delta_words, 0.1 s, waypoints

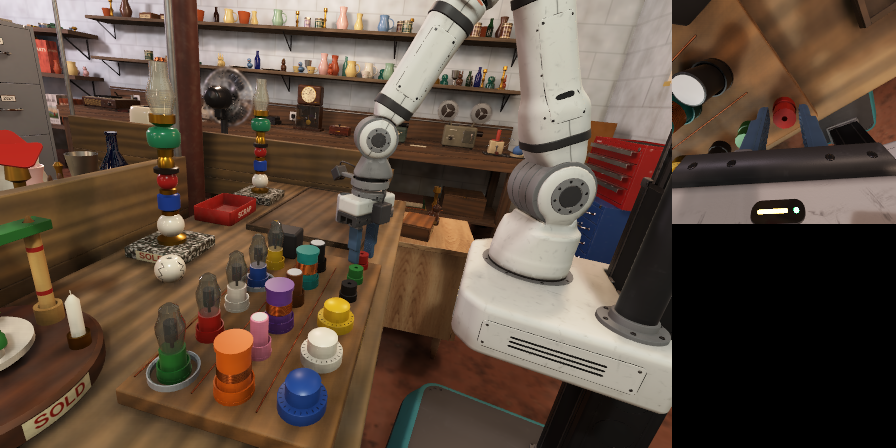R 75 285 618, 0 100 0, 70 0 71, 34. Camera 340, 3 35 94, 100 -9 0

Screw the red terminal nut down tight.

R right 0 ccw 40 open 1
